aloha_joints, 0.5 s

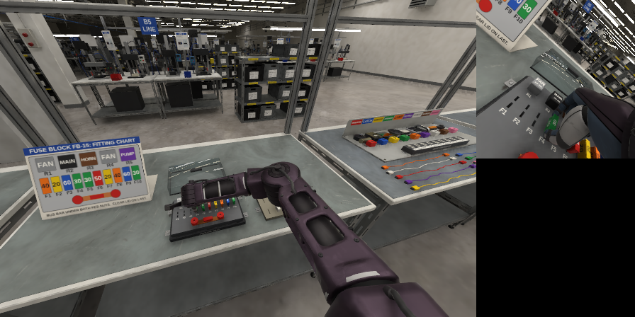R joints 84 11 -108 81 46 -63 90, 579 43 59, 1 3 -100, 100 -3 1, 13, tips 11 22 104, 12 57 105, 5 38 53, -9 36 47, -18 35 43. Torso joints 758. Base. Head -14 35. Camera 136 -23 596, 79 -20 -58, -25 -97 0
[1.462, 0.191, -1.888, 1.414, 0.809, -1.097, 1.579, 0.16, 0.011, 0.022, 0.104, 0.012, 0.057, 0.105, 0.005, 0.038, 0.053, -0.009, 0.036, 0.047, -0.018, 0.035, 0.043, 0.758, 0.000, 0.000, 0.000, -0.251, 0.619]

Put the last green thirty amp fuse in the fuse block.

[1.486, 0.223, -1.878, 1.459, 0.825, -1.116, 1.569, 0.25, 0.012, 0.016, 0.104, 0.012, 0.063, 0.105, 0.005, 0.038, 0.053, -0.009, 0.035, 0.047, -0.018, 0.035, 0.043, 0.758, 0.000, 0.000, 0.000, -0.253, 0.619]
